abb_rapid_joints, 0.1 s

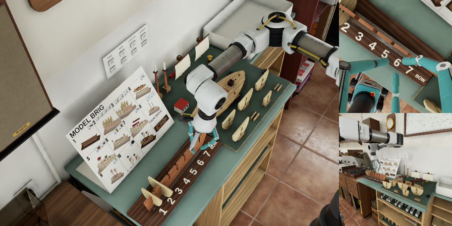R joints 86 39 -92 101 -103 81 -16, 528 -91 970, 17 1 -99, -18 -98 -4, 30, tips 0 -21 199, 19 11 200, -18 11 199. Torso joints 436. Base. Camera 291 669 2112, 26 -59 -76, -94 -34 -6
MoveAbsJ [85.6,39.1,-92.2,101.2,-103.4,80.6,-15.9], vmax, fine, tool0;
g_MoveTo 29.7;
Set_thumb [0.0,-21.4,199.0];
Set_index [18.5,10.6,199.6];
Set_middle [-18.2,10.6,199.1];
Set_torso [436.2];
Set_base [0.0,0.0,0.0];

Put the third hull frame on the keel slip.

MoveAbsJ [85.1,50.0,-93.0,106.7,-101.9,78.4,-25.2], vmax, fine, tool0;
g_MoveTo 29.9;
Set_thumb [0.0,-21.9,198.9];
Set_index [18.3,10.7,198.9];
Set_middle [-17.8,10.5,199.1];
Set_torso [438.6];
